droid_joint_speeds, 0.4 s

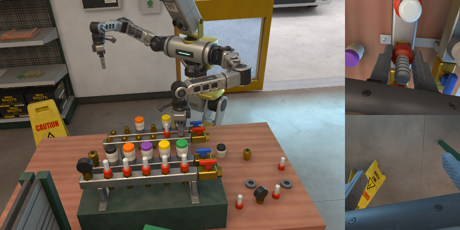R joints 17 104 1 109 -72 102 -121, 321 -440 1098, 0 0 -100, 65 76 0, 110. L joints 99 43 -99 82 -83 88 -21, 517 247 985, 0 0 -100, -86 -51 0, 29. Torso joints 413. Base. Camera 1384 872 1759, -67 -51 -54, -58 81 -5

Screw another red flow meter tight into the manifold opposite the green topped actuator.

[0.01, -0.01, -0.01, 0.00, -0.01, 0.00, 0.00, 0.00, -0.04, 0.00, 0.05, -0.01, -0.03, 0.03, -2.06, 1.00, 0.002, 0.000, 0.000, 0.000]
